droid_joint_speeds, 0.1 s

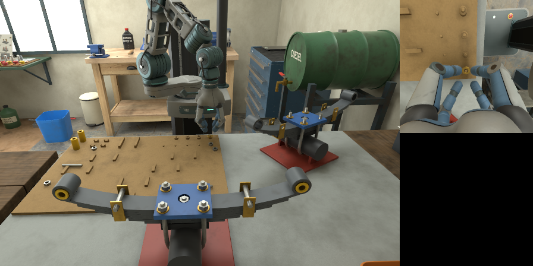R joints 62 -109 13 124 0 43 -86, 353 83 64, 0 0 -100, -67 74 0, 33, tips 0 -26 158, 26 0 157, 0 26 157, -26 0 157. Torso joints 590. Base. Camera 1216 36 487, -89 1 -46, 2 100 -2

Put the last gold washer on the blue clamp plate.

[-0.04, 0.01, 0.24, 0.09, 0.00, -0.34, 0.02, 0.79, 0.000, 0.000, 0.000, 0.000, 0.000, 0.000, 0.000, 0.000, 0.000, 0.000, 0.000, 0.000, 0.001, 0.000, 0.000, 0.00]
